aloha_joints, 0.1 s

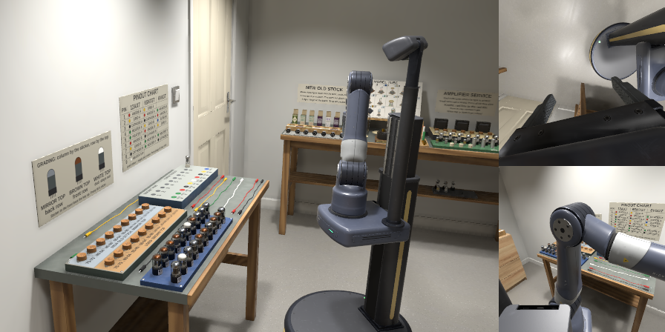R joints 116 17 81 0 81 -116, -119 -365 242, 0 0 -100, 0 100 0, 110. Torso joints 434. Base. Camera 993 1637 767, -28 -92 -29, -96 28 3
[2.026, 0.301, 1.421, 0.001, 1.420, -2.026, 1.00, 0.434, 0.000, 0.000, 0.000]

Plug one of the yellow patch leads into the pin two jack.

[2.025, 0.301, 1.421, 0.000, 1.420, -2.025, 1.00, 0.434, 0.053, 0.031, -0.096]
